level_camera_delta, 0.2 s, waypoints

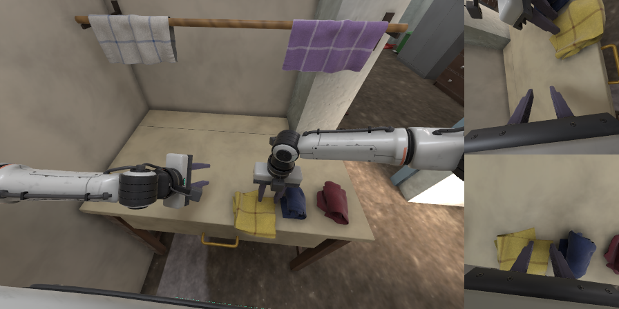R 124 555 285, -2 100 -1, 99 2 -11, 43. L -89 470 327, 32 72 62, -8 67 -74, 44. Base. Head 6 49. Camera 1358, 0 75 66, 100 0 0

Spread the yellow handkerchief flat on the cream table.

R500506501501500500500 L500500500 B500500500
